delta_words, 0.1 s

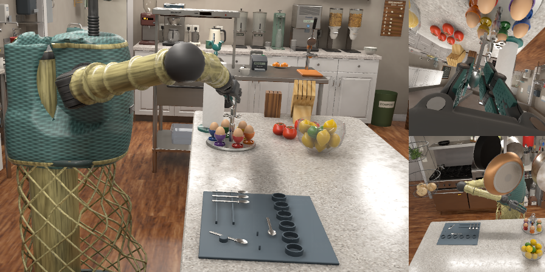R 143 423 2079, 31 45 84, -94 -1 35, 21. Base. Camera 665, 1 28 96, 100 -4 0

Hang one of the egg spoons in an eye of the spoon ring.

R left 8 up 6 away 34 tipaway 4 ccw 7 tipright 1 close 9 B500500500
